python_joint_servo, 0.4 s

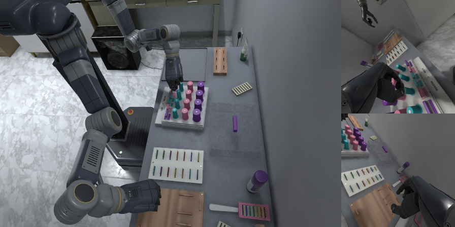R joints 61 60 15 54 26 -112 -83, 372 -632 247, 0 0 -100, 92 40 0, 17, tips 15 24 124, 15 69 126, 6 44 74, -10 40 66, -21 39 60. L joints -33 23 -1 91 28 -87 -53, 394 -109 145, 11 0 -99, 0 100 0, 9, tips 16 -30 124, 16 -63 125, 7 -45 63, -10 -43 56, -22 -42 51. Torso joints 635. Base. Camera 529 -756 881, -15 55 -82, 99 9 -12
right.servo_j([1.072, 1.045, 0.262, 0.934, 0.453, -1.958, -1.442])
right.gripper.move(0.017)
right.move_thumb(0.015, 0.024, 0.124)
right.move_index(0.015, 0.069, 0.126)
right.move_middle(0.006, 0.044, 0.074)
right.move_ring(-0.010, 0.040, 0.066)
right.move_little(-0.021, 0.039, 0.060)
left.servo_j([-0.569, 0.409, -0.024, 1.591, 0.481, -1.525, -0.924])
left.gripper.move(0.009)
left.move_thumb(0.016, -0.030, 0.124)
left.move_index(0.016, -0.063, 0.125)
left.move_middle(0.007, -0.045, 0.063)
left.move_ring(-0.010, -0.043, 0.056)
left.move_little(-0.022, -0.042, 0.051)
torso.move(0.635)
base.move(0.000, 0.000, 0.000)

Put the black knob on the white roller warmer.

right.servo_j([1.071, 1.045, 0.261, 0.933, 0.453, -1.957, -1.442])
right.move_middle(0.006, 0.044, 0.073)
left.servo_j([-0.645, 0.225, -0.089, 1.618, 0.478, -1.369, -0.951])
left.gripper.move(0.000)
left.move_thumb(0.016, -0.035, 0.123)
left.move_index(0.016, -0.058, 0.124)
left.move_middle(0.007, -0.045, 0.064)
left.move_little(-0.022, -0.042, 0.052)
